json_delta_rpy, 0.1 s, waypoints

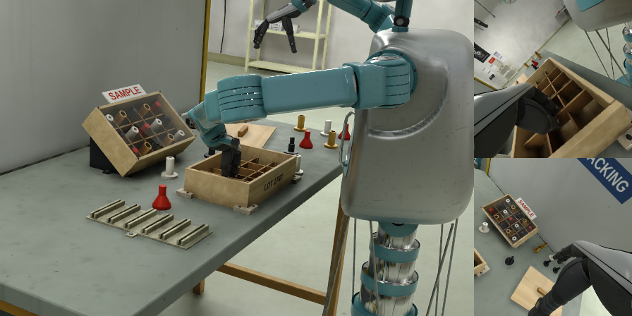R 452 -350 347, 0 0 -100, 100 0 0, 96, tips 15 -12 123, 21 106 124, 4 106 125. L 442 63 50, -1 -5 -100, 17 98 -5, 0, tips 15 -41 124, 23 -54 125, 6 -55 125. Base. Camera -40 1622 628, 27 -91 -30, -95 -31 8

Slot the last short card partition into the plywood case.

{"right": {"position": {"x": -0.7, "y": -0.8, "z": 1.2}}, "left": {"position": {"x": 0.0, "y": 0.0, "z": -12.0}, "rotation": {"roll": -0.2, "pitch": -0.8, "yaw": -0.1}, "thumb": {"thumb_x": 2.1, "thumb_y": -18.6, "thumb_z": -7.6}, "index": {"index_x": -2.1, "index_y": 10.3, "index_z": -4.2}, "middle": {"middle_x": -0.8, "middle_y": 9.0, "middle_z": -4.4}}, "base": {"forward": -0.1, "left": 0.0, "turn_left": 0.0}}
